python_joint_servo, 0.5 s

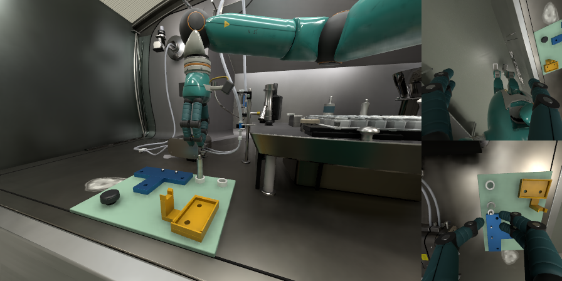R joints 84 77 -63 107 -81 93 111, 436 -287 1024, -1 0 -100, -47 88 0, 25, tips 0 -22 145, 12 20 147, -12 21 146. L joints 115 65 -60 94 -62 115 -26, 397 189 1248, 0 0 -100, 0 -100 0, 126, tips 0 75 145, 12 -74 147, -12 -74 147. Torso joints 482. Base. Head -45 12. Camera 174 -66 1091, 69 -69 -21, -71 -71 0
right.servo_j([1.469, 1.347, -1.108, 1.868, -1.410, 1.630, 1.943])
right.gripper.move(0.025)
right.move_thumb(0.000, -0.022, 0.145)
right.move_index(0.012, 0.020, 0.147)
right.move_middle(-0.012, 0.021, 0.146)
left.servo_j([2.001, 1.139, -1.046, 1.647, -1.081, 2.013, -0.455])
left.gripper.move(0.126)
left.move_thumb(0.000, 0.075, 0.145)
left.move_index(0.012, -0.074, 0.147)
left.move_middle(-0.012, -0.074, 0.147)
torso.move(0.482)
base.move(0.000, 0.000, 0.000)
head.move(-0.785, 0.208)

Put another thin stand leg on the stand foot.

right.servo_j([1.445, 1.340, -1.120, 1.867, -1.433, 1.611, 1.938])
left.servo_j([2.001, 1.138, -1.046, 1.647, -1.081, 2.013, -0.455])
